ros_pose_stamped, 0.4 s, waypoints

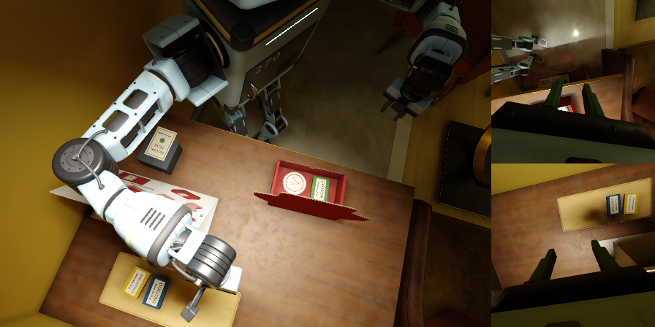R 450 -527 319, 17 -21 -96, -82 -58 -2, 67. L 413 188 239, 1 0 -100, 99 13 1, 36. Base. Camera 441 -428 1074, -22 19 -96, 64 77 0
right_pose: {position: {x: 0.4499, y: -0.5271, z: 0.3187}, orientation: {x: 0.879, y: -0.457, z: 0.127, w: 0.054}}
right_gripper: {position: 0.0675}
left_pose: {position: {x: 0.4134, y: 0.1877, z: 0.2385}, orientation: {x: 0.659, y: 0.752, z: 0.004, w: 0.002}}
left_gripper: {position: 0.0362}
base: {forward: 0.0000, left: 0.0000, turn_left: 0.000}

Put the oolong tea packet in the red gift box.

right_pose: {position: {x: 0.4464, y: -0.6200, z: 0.2824}, orientation: {x: 0.875, y: -0.463, z: 0.130, w: 0.063}}
left_pose: {position: {x: 0.4134, y: 0.1875, z: 0.2385}, orientation: {x: 0.659, y: 0.752, z: 0.004, w: 0.002}}
base: {forward: 0.0000, left: 0.0001, turn_left: 0.000}
